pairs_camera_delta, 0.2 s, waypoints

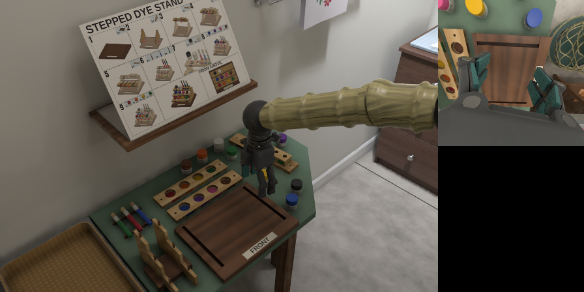R 113 105 1182, 4 77 63, 44 55 -71, 85. Base. Camera 976, -4 -77 -63

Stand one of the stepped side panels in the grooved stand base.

position x=-33 y=+14 z=-17 rotation rx=-0.6 ry=-10.8 rz=-8.8 grip=-15 | base forward=+0 left=+0 turn_left=+0.1
